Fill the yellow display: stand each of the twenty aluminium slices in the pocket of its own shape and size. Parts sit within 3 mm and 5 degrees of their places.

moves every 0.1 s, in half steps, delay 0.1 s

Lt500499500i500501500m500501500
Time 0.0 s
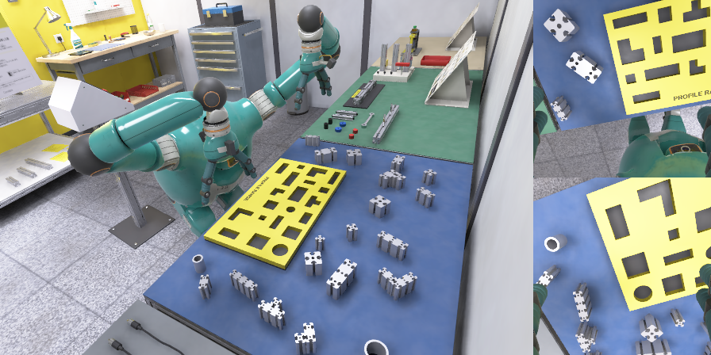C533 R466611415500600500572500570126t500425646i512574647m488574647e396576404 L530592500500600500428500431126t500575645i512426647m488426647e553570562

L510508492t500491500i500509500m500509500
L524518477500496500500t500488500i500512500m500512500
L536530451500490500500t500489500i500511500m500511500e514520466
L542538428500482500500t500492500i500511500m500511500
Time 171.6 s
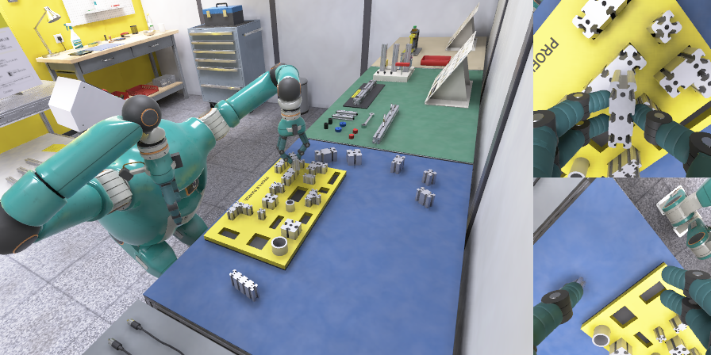C533 R435611395500600500464500593067t500457646i512541647m488541647e382580351 L509635477500600500599500513015t500516644i512484646m488484646e510586551

L461500386500544500500
L459500386500546500500e515484382
L461504386498546500500e505488382
L461506386498546500500e499496383
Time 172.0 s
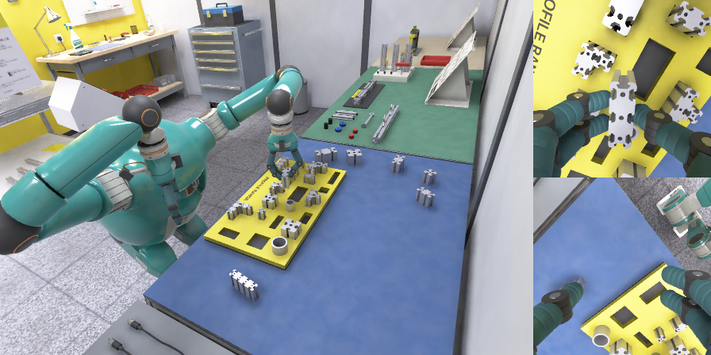C533 R435611395500600500464500593067t500457646i512541647m488541647e382580351 L500635452500600501598500479015t500516644i512484646m488484646e514583525

L461512386498546500500e492504385
L464524401498540500500e489512399
L474540428498530500500e493520426
R500500500 L485544458498518500500
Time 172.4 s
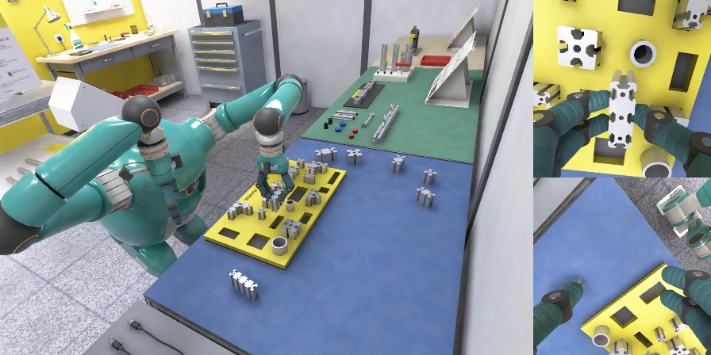C533 R435611395500600500464500593067t500457646i512541647m488541647e382580351 L493639432500600501588500453015t500516644i512484646m488484646e513584507

L496538483
L499524498
L500510502
hold
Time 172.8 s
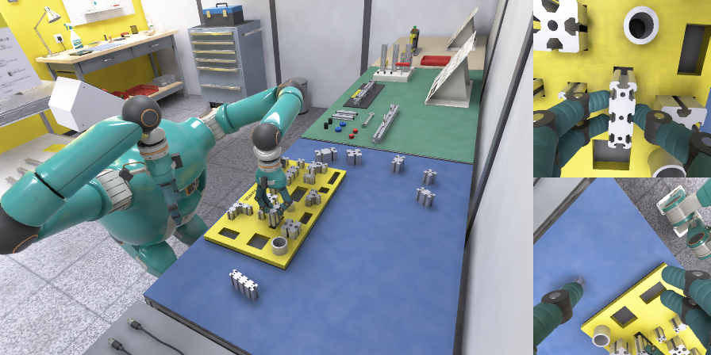C533 R435611395500600500464500593067t500457646i512541647m488541647e381580351 L492646429500600500586500449015t500516644i512484646m488484646e513588501

hold
L500502500501500502500
L500508498503500503500
L502512499503500503500
L502512500
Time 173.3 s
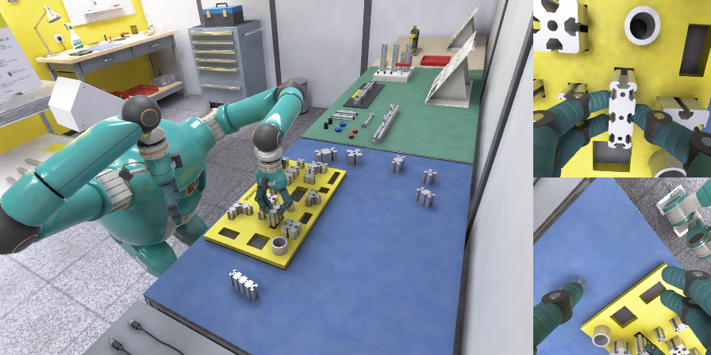C533 R435611395500600500464500593067t500457646i512541647m488541647e381580351 L492648429499600501586502449015t500516644i512484646m488484646e513589500

L500510500
L500510500
L500512500
L500512500
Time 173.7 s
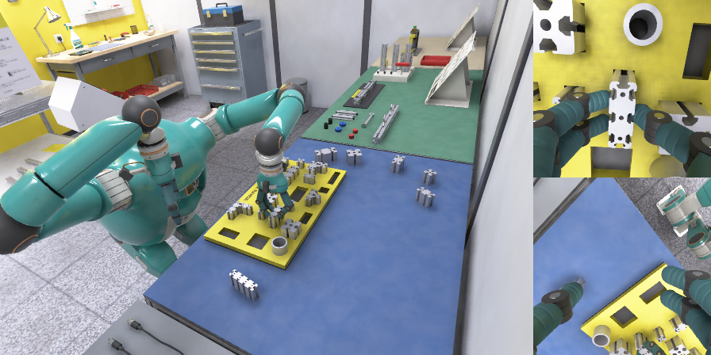C533 R435611395500600500464500593067t500457646i512541647m488541647e381580351 L492650429498600502586502449015t500516644i512484646m488484646e513590500

L498510500
L498510500
L500508500
hold
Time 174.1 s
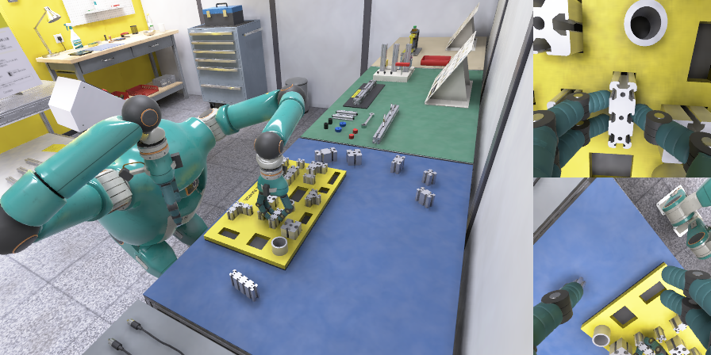C533 R435611395500600500464500593067t500457646i512541647m488541647e381580351 L492652429498600502586502449015t500516644i512484646m488484646e514591500

hold
Lt500493498i500506498m500505499
Lt500501500i500501500m500501500
L500500500t500501500i500498500m500499500
L500496500t500502500i500497500m500497500
L500486500t500503500i500496500m500496500
L502470500t500508500i500492500m500492500
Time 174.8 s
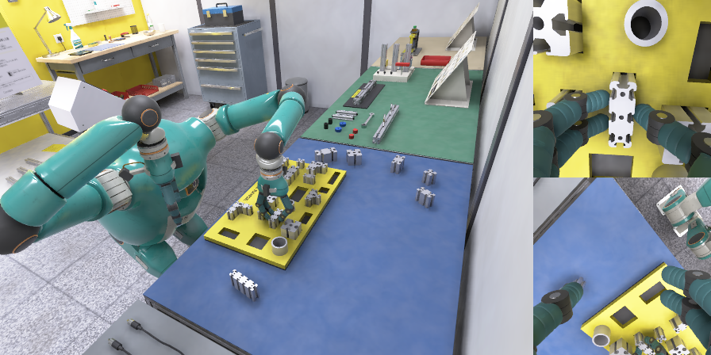C533 R435611395500600500464500593067t500457646i512541647m488541647e381580351 L492652429498600502586502449020t500518645i512481646m488482646e514591500

L505446505500502500500t500514500i500487500m500487500
L510430519500506500500
L527432550500514500500
L547444581500522500500i500497500
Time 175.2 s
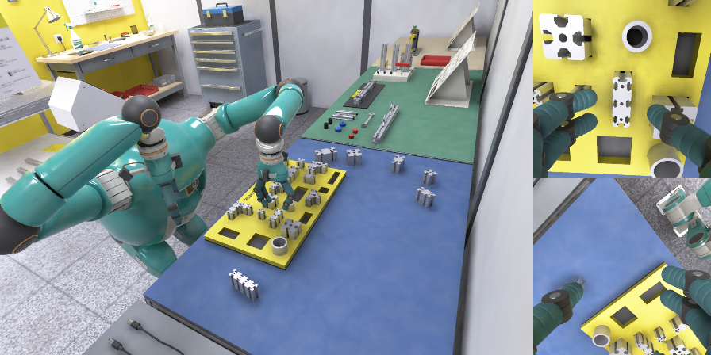C533 R435611395500600500464500593067t500457646i512541647m488541647e381580351 L494640432498600501584502446045t500531645i512470646m488470646e513587502

L557458600500526500500e513492604
L561470607500528502500e508500613
L561480607500530500500e503508610
L561486607500530500500e498516606
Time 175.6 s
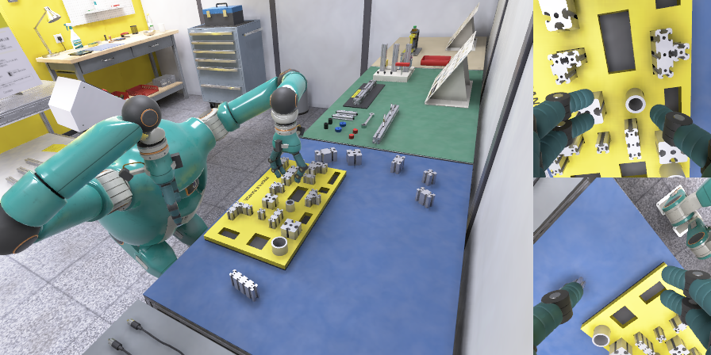C533 R435611395500600500464500593067t500457646i512541647m488541647e381581351 L506631453499600500572501430048t500533645i512468646m488468646e515585524

L561492607500530500500e490516602
L563496607500530500500
L563498607500530500500
L563502607502530500500
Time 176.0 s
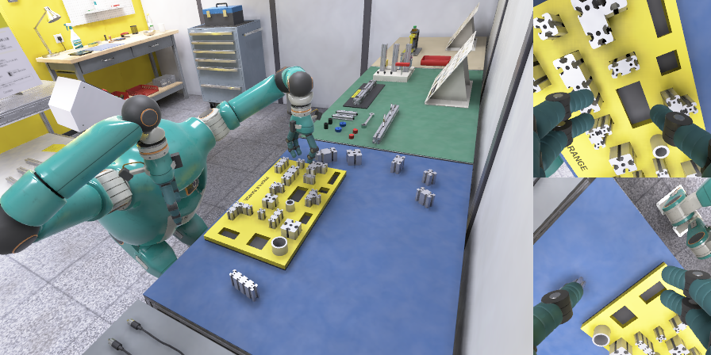C533 R435611395500600500464500593067t500457646i512541647m488541647e381580351 L520629477499600500554500416048t500533645i512468646m488468646e513589547

L561506607500530498500
L561510607500530498500
L561518607500530500500
L560526604500530500500
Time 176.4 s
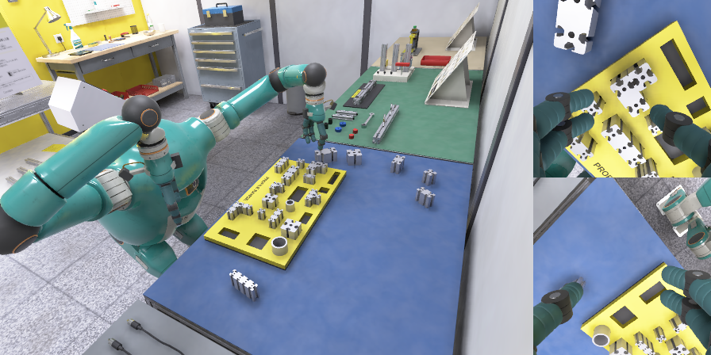C533 R435611395500600500464500593067t500457646i512541647m488541647e381580351 L535632503499600500532500405048t500533645i512468646m488468646e504594568

L554538593500526498500
L542548574500520498500
L523550542500512498500
L509542514
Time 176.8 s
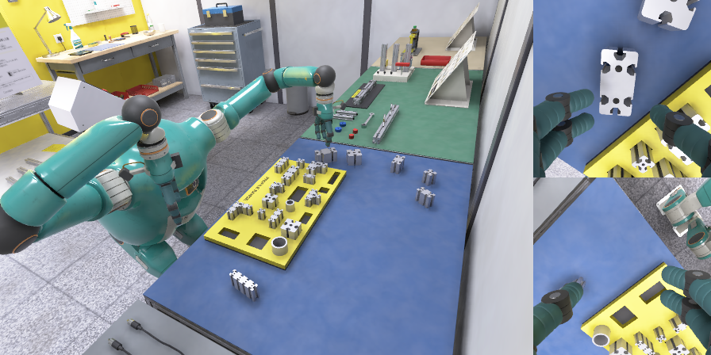C533 R435611395500600500464500593067t500457646i512541647m488541647e381580351 L543640519500600499518500402048t500533645i512468646m488468646e499597576

L502526500502502500500
hold
L500500500500500500500
hold
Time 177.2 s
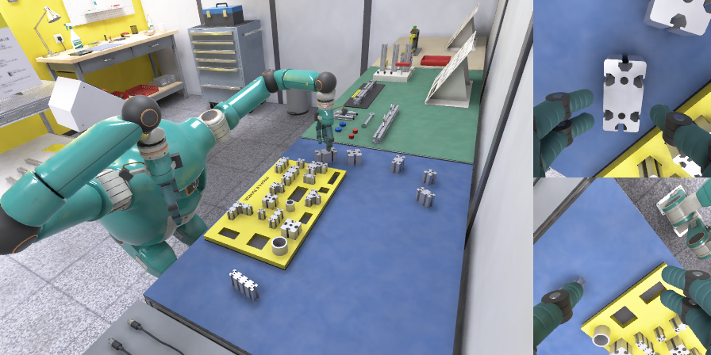C533 R435611395500600500464500593067t500457646i512541647m488541647e381580351 L544645519500600500517500401048t500533645i512468646m488468646e498597577

L498502500
L500520498500502500500
L502538499
L502542499500502500500
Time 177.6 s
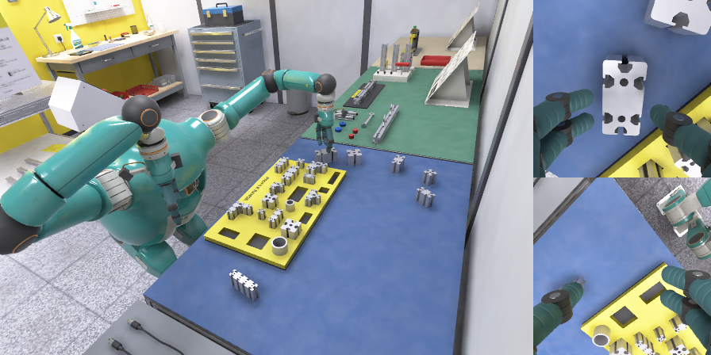C533 R435611395500600500464500593067t500457646i512541647m488541647e381580351 L544647519500600500516500401048t500533645i512468646m488468646e498598577

L500534500
L500520502
hold
hold
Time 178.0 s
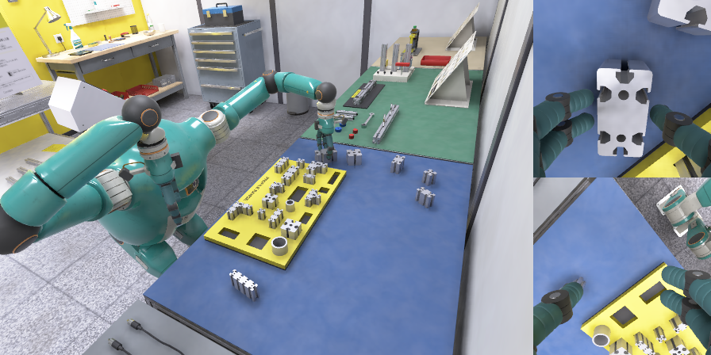C533 R435611395500600500464500593067t500457646i512541647m488541647e381580351 L544653519500600500515500401048t500533645i512468646m488468646e498598578

hold
Lt500492500i500508500m500508500
Lt500499500i500501500m500501500
Lt500494499i500505499m500505499
Lt500501500i500505500m500504500
Li500504500
Lt500500501i500499500m500499500
Lt500493499i500502499m500502499
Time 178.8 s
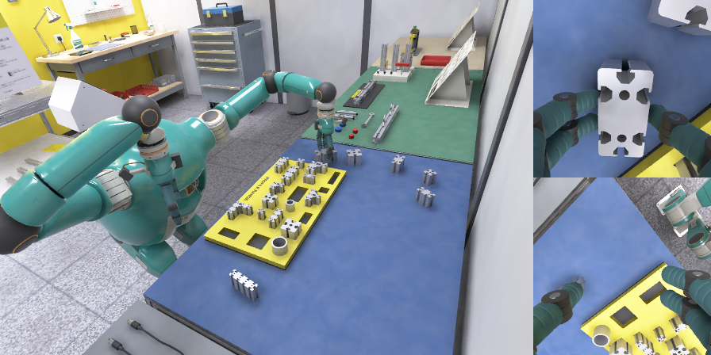C533 R435611395500600500464500593067t500457646i512541647m488541647e381580351 L544653519500600500515500401036t500527645i512474646m488474646e497598578

Lt500486497i500508498m500507498
Lt500485495i500511497m500510497
Lt500487496m500511497
L500492500t500486496i500513497m500512497
L500478500
L497458493500498500500
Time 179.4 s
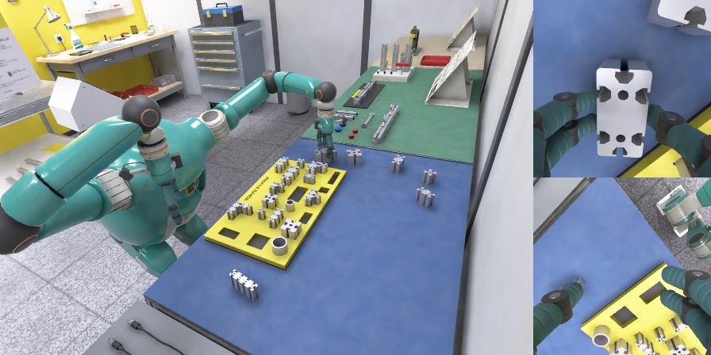C533 R435611395500600500464500593067t500457646i512541647m488541647e381580351 L544652519500600500515500401035t500526645i512474646m488474646e498598578

L492438484500494500500i500512497
L480430462500484500500
L464438436500472500500e522484466
L451452419500464500500
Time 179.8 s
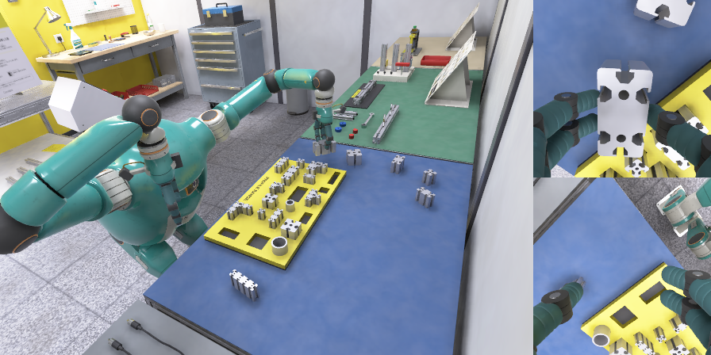C533 R435611395500600500464500593067t500457646i512541647m488541647e381580351 L540638511500600500527500404035t500527645i512475646m488475646e501596573

L447462410500460500500
L446478405500458500500
L445486403500458500500
L445492403500456500500e531482429
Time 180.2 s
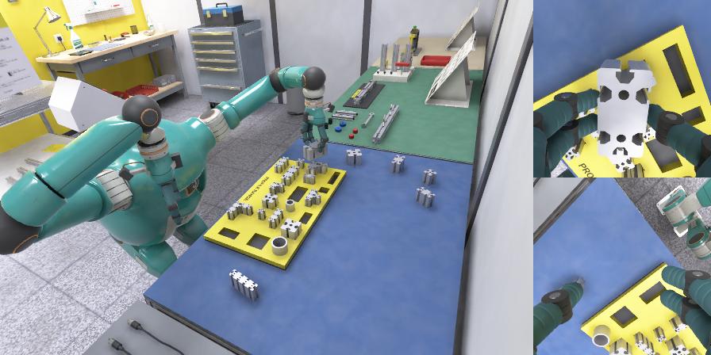C533 R435611395500600500464500593067t500457646i512541647m488541647e381580351 L528632491500600500555500416035t500527645i512475646m488475646e508593561

L445500403500456500500e526476426
L444512405500458500500
L446524407500458502500
L455538422498464501500
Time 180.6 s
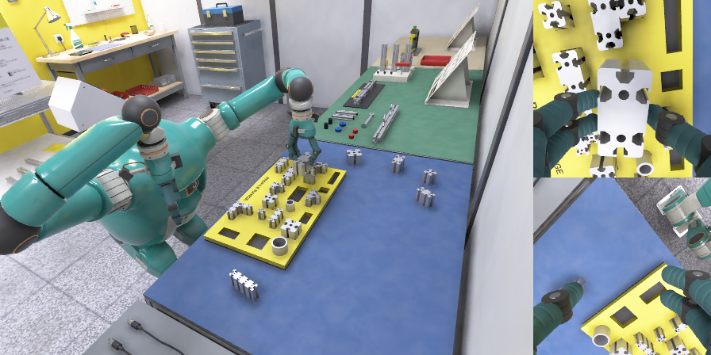C533 R435611395500600500464500593067t500457646i512541647m488541647e381580351 L516635470500600501578500438035t500527645i512475646m488475646e514590544

L468550445498474500500
L481552469500484500500
L493540488
L499524498
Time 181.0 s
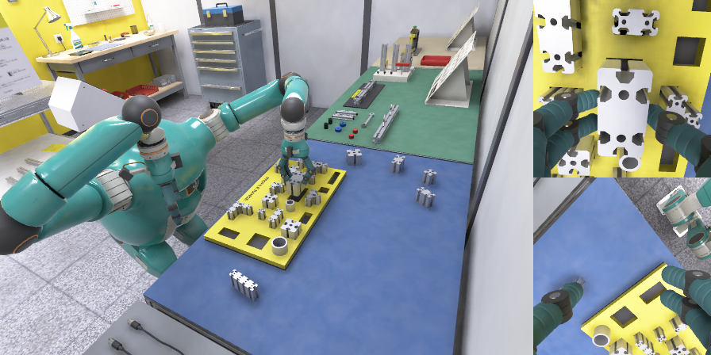C533 R435611395500600500464500593067t500457646i512541647m488541647e381580351 L511644462500600501586500448035t500527645i512475646m488475646e516591536

hold
hold
hold
L500500500
L500506500
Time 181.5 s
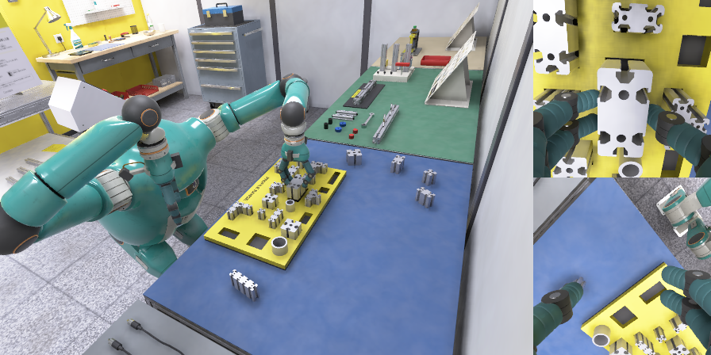C533 R435611395500600500464500593067t500457646i512541647m488541647e381581351 L511646462500600500586500448035t500527645i512475646m488475646e517593536

L500510500
L500510500
L500510500
L500510500
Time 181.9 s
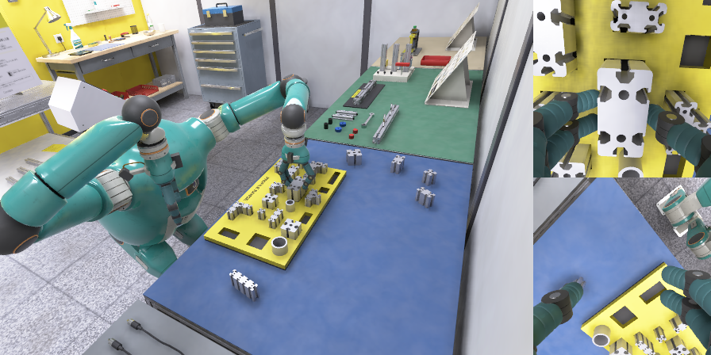C533 R435611395500600500464500593067t500457646i512541647m488541647e381581351 L511649462500600500586500448035t500527645i512475646m488475646e517594536

L500510500
L500510500
L500510500
L500510500
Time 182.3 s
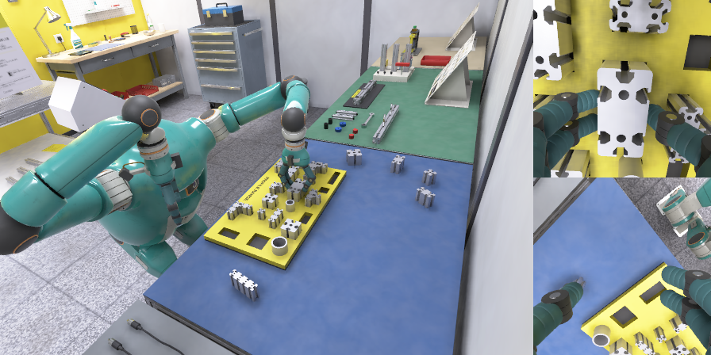C533 R435611395500600500464500593067t500457646i512541647m488541647e381581351 L511651462500600500586500448035t500527645i512475646m488475646e517595536

L500508500
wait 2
Lt500491498i500508498m500507499
L500500500t500498500i500502500m500502500
Lt500501500i500499500m500499500
L500496500t500502500i500498500m500498500
L500486500t500503500i500497500m500497500e496486501
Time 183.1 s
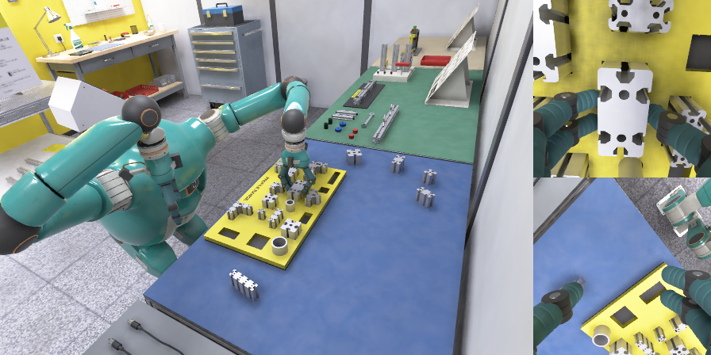C533 R435611395500600500464500593067t500457646i512541647m488541647e381581351 L511652462500600500586500448037t500528645i512474647m488474646e517595536

L502474500t500505500i500494500m500495500
L509456506t500509500i500491500m500491500
L521444517500496500500i500492500
L548452540498488500500
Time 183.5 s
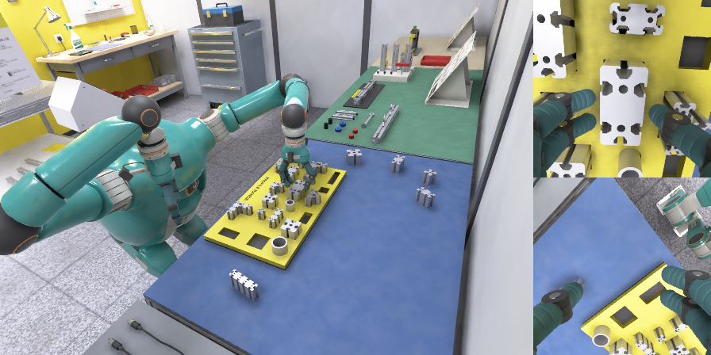C533 R435611395500600500464500593067t500457646i512541647m488541647e381581351 L513645463500600500586500449052t500535645i512466646m488467646e516591538

L574470563500482500500m500497500
L585484574500480500500
L587490574500480500500
L587494574500480500500e485504546
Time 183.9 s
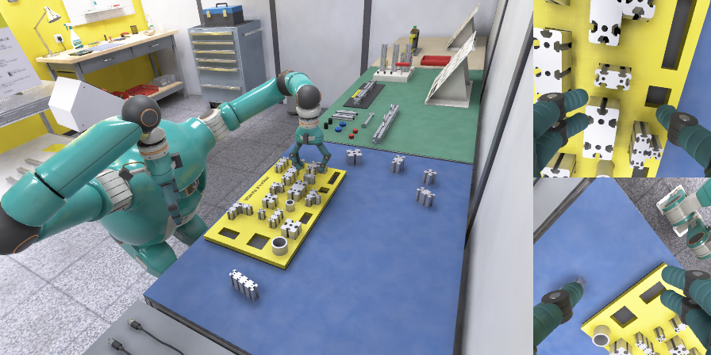C533 R435611395500600500464500593067t500457646i512541647m488541647e381581351 L528638476500600499592500460058t500538645i512463646m488463646e513593550

L589496576502480499500
L589498576502480499500
L589502574500480498500
L589504574500480498500
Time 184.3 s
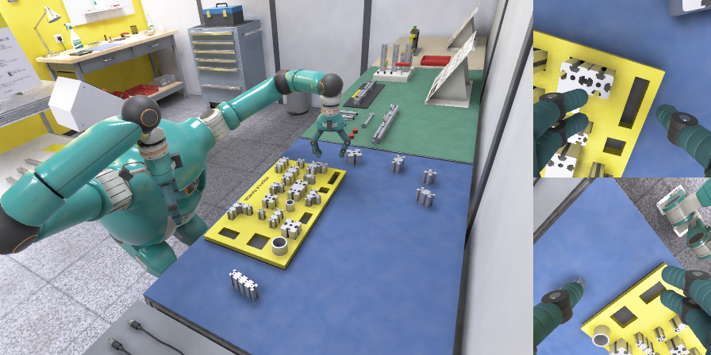C533 R435611395500600500464500593067t500457646i512541647m488541647e381580351 L548638493499600500597501475058t500538645i512463646m488463646e511594557

L587504574500480498500
L581510568500480498500
L568518559500484498500
L541528536502490499500e503504497
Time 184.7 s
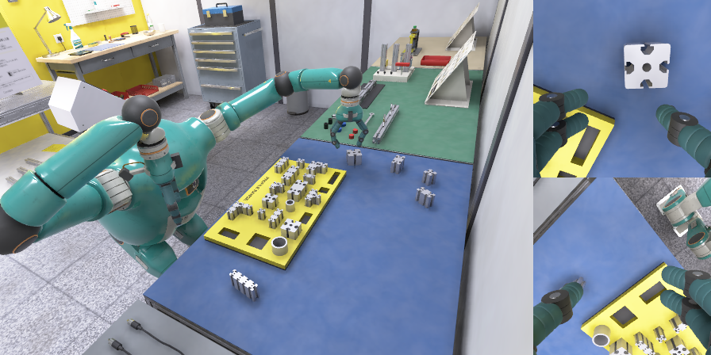C533 R435611395500600500464500593067t500457646i512541647m488541647e381580351 L566639508500600499599500489058t500538645i512463646m488463646e511597557

L517532514
L504520501
hold
L500500500
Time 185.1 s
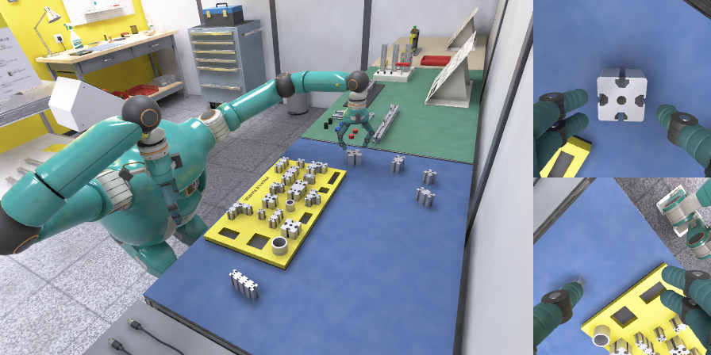C533 R435611395500600500464500593067t500457646i512541647m488541647e381581351 L569645511500600500600500492058t500538645i512463646m488463646e511597557

hold
L500502500
L498520500500498500500
L499540498500496500500
L500544498
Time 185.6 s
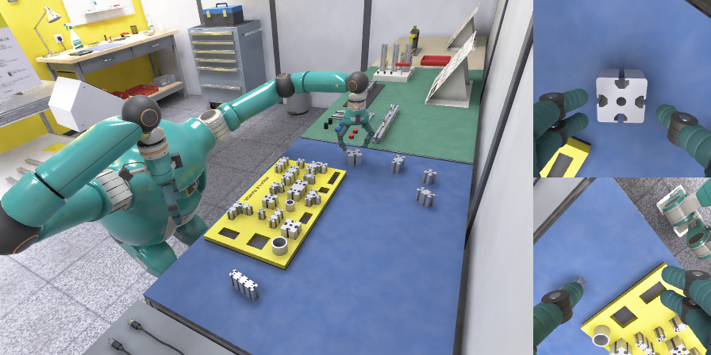C533 R435611395500600500464500593067t500457646i512541647m488541647e382581351 L569646511500600500600500493058t500538645i512463646m488463646e511598558

L500534500
L500520500
hold
hold
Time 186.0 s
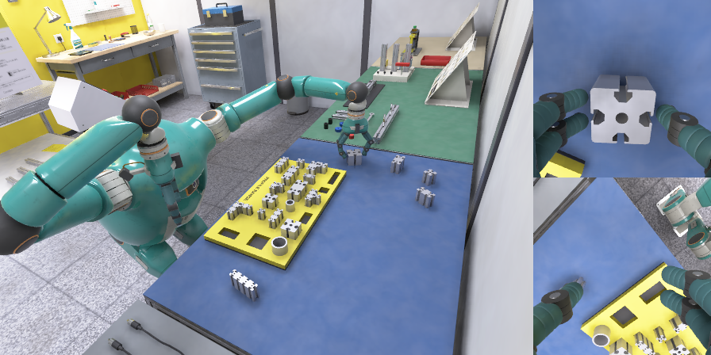C533 R435611395500600500464500593067t500457646i512541647m488541647e382581351 L569654511500600500600500494058t500538645i512463646m488463646e511600559

hold
Lt500492500i500505500m500508500
Lt500490500m500510500
Lt500495500i500505500m500505500
Li500505500m500499500
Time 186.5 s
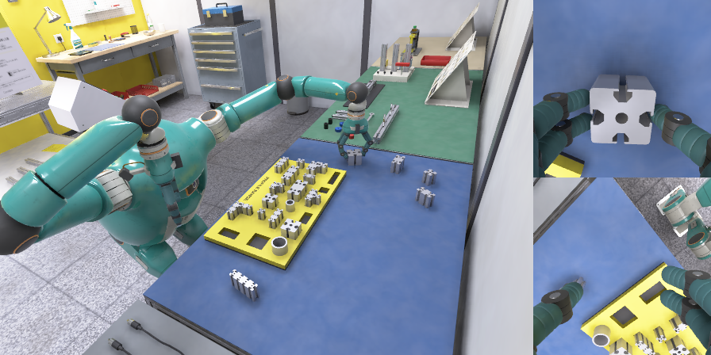C533 R435611395500600500464500593067t500457646i512541647m488541647e382581351 L569654511500600500600500494048t500533646i512468647m488467646e511600559

Li500501500
Lt500493499i500503500m500505500
Lt500487497i500508499m500510499
Lt500483495i500512497m500513497
L498492500m500512497
L498476500t500484496i500513497m500513497
L489458487500508500500
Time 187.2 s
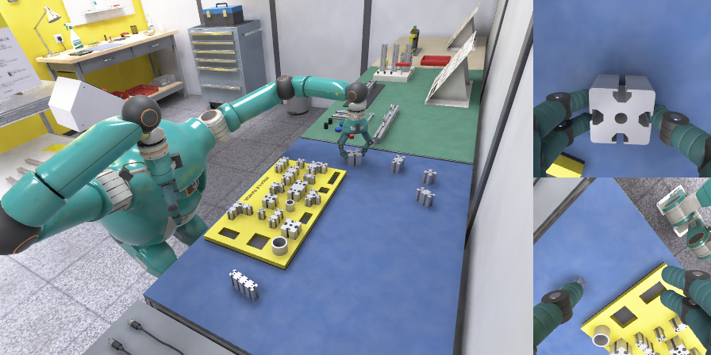C533 R435611395500600500464500593067t500457646i512541647m488541647e382581351 L569653511500600500600500494045t500530645i512468646m488469646e511600559

L469450464500520500500
L448450441500532500500
L432456424500544500500e501482486
L422466414500550502500e503478478
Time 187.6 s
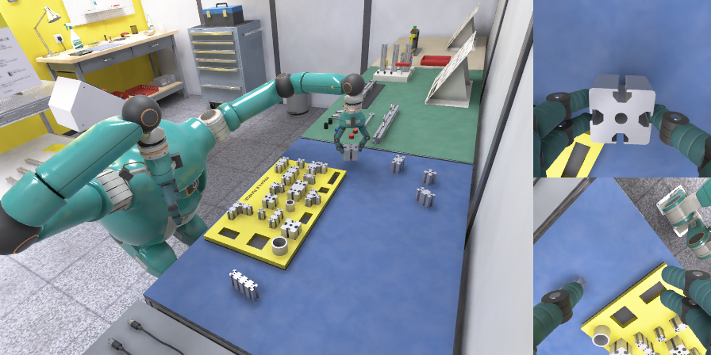C533 R435611395500600500464500593067t500457646i512541647m488541647e382581351 L561642502501600500597500476045t500530645i512469646m488469646e511596556

L418472411500552502500
L418478411500554502500
L417482409500554502500
L417484409500552502500
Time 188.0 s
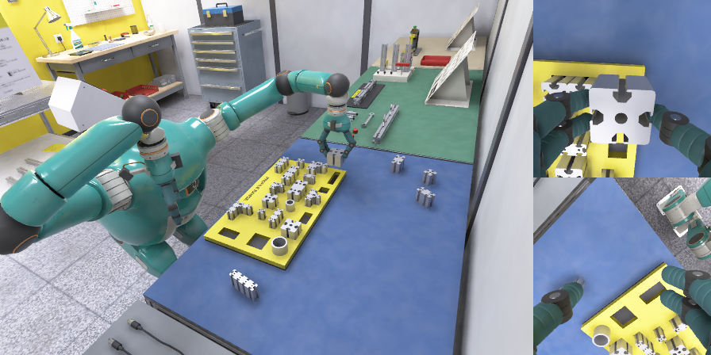C533 R435611395500600500464500593067t500457646i512541647m488541647e381580351 L546637485500600500583500444045t500530645i512469646m488469646e513593551

L417486409500554500500
L417490409500554500500e510484432
L417492409500554502500e507484428
L417492409500554502500e505488419
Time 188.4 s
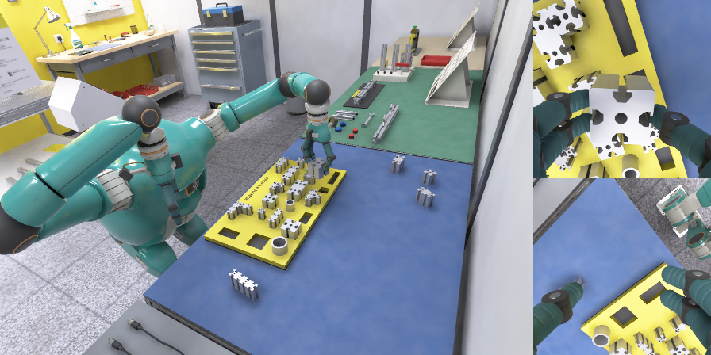C533 R435611395500600500464500593067t500457646i512541647m488541647e381580351 L528634465500600501554500416045t500530645i512469646m488469646e516591537

L417496409500554500500e500490412
L417498407498554500500
L417500409498554501500
L419502409500554502500
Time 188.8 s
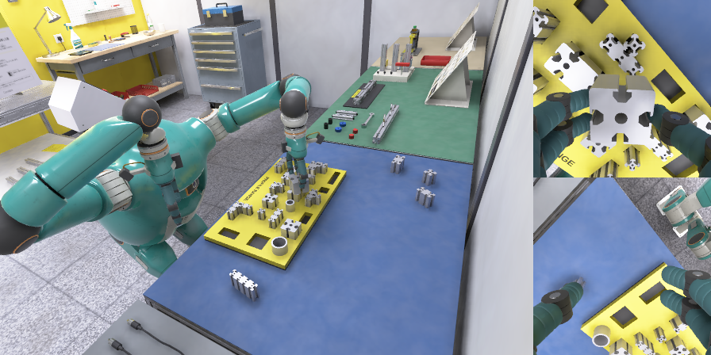C533 R435611395500600500464500593067t500457646i512541647m488541647e382581351 L507633442500600500511500401045t500530645i512469646m488469646e516589513

L419508409500554500500
L417514409500552500500
L418520411500552500500e462506401
L427528419498548500500e462510415
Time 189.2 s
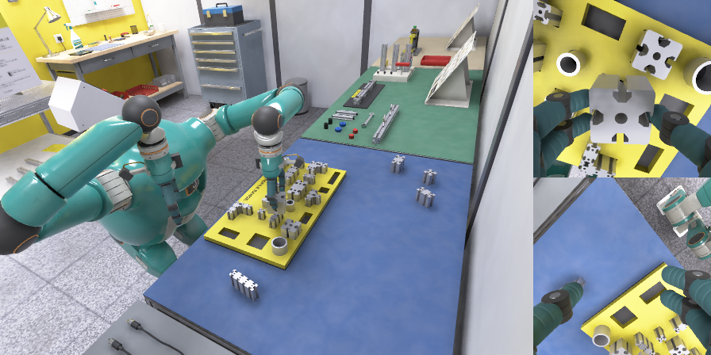C533 R435611395500600500464500593067t500457646i512541647m488541647e382581351 L489636422500600501471501404045t500530645i512469646m488469646e509590490

L443540437498538500500e470518435
L464544461498524500500
L486538482
L497524497
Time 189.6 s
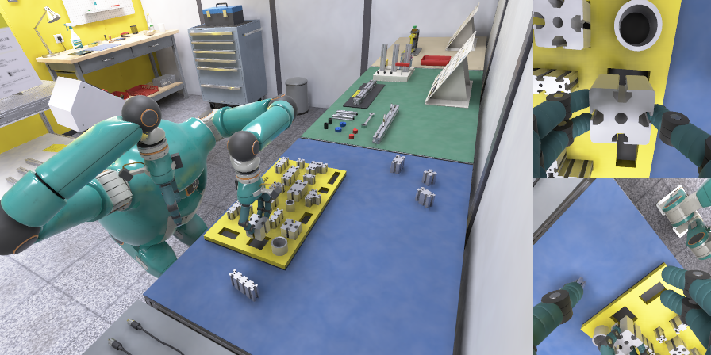C533 R435611395500600500464500593067t500457646i512541647m488541647e382581351 L478644410501600500448500414045t500530645i512469646m488469646e505594480

L500510502500500502500
hold
hold
L500500500
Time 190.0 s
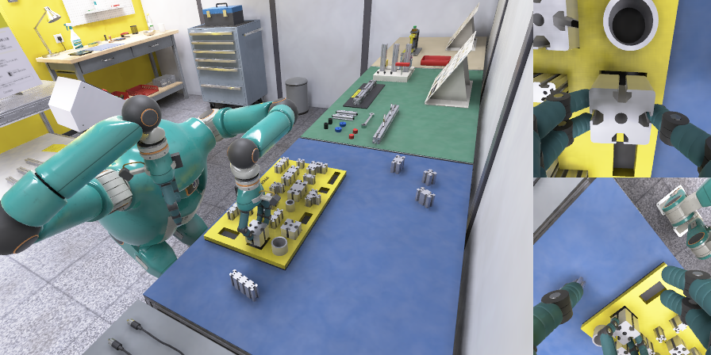C533 R435611395500600500464500593067t500457646i512541647m488541647e382581351 L478646411500600500448500414045t500530645i512469646m488469646e505595480

L500504500
L500510498
L500512498
L500510500
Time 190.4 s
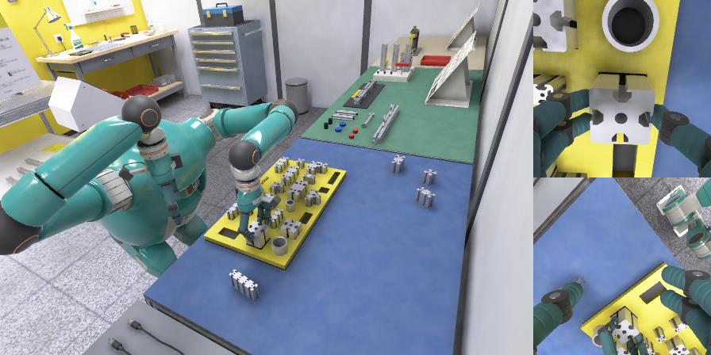C533 R435611395500600500464500593067t500457646i512541647m488541647e382581351 L478648410500600500448500414045t500530645i512469646m488469646e505595480

L500510502
L500510500
L500512500
L500512500
